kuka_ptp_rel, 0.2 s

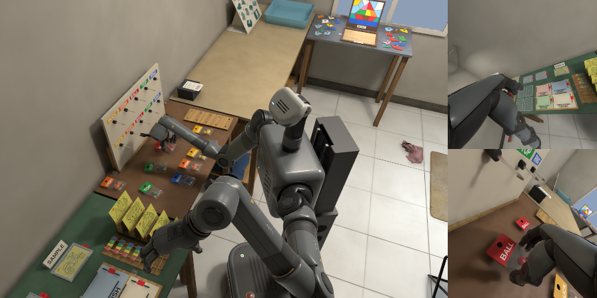R joints 26 10 39 84 136 99 -112, 515 -533 814, 0 -1 -100, -38 -93 1, 53, tips 17 10 124, 27 80 125, 6 80 125, -15 79 121. L joints 57 97 -3 105 98 -103 31, 467 386 1355, 0 0 -100, -100 0 0, 96, tips 17 13 122, 29 -106 123, 6 -107 125, -18 -107 121. Torso joints 652. Base. Camera 414 777 2098, -11 -69 -71, -99 15 1

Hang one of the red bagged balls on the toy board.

R: PTP_REL {A1 -0.99, A2 -1.06, A3 -1.60, A4 4.78, A5 -2.06, A6 0.72, A7 1.96}
R: GRIP(38.7)
L: PTP_REL {A1 0.20, A2 -0.11, A3 -0.17, A4 -0.02, A5 -0.09, A6 -0.06, A7 0.03}
